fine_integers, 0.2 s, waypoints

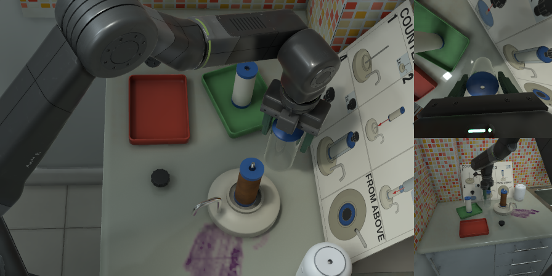R 691 -53 86, -1 0 -100, 54 -84 0, 68. Camera 181 -508 1122, 31 43 -85, 86 -50 6
69063,-5332,8602,-30115,-8859,126,6844

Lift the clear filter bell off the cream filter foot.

69063,-5351,8566,-30177,-8710,103,8786
